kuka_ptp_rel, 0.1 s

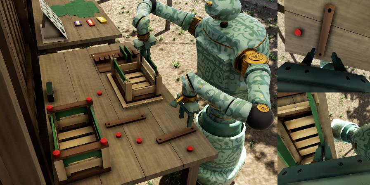R joints 126 44 -101 111 -101 115 -62, 438 -187 174, -19 0 -98, -98 0 19, 7. L joints 93 60 -80 129 124 -115 110, 417 239 66, 0 0 -100, 6 -100 0, 54. Torso joints 217. Base. Camera 918 1011 869, -27 -76 -59, -94 34 0

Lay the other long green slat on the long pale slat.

R: PTP_REL {A1 0.03, A2 1.05, A3 0.50, A4 2.07, A5 -0.96, A6 -1.20, A7 1.73}
R: GRIP(0.0)
L: PTP_REL {A1 0.04, A2 -0.06, A3 -0.03, A4 0.01, A5 0.03, A6 -0.04, A7 0.09}
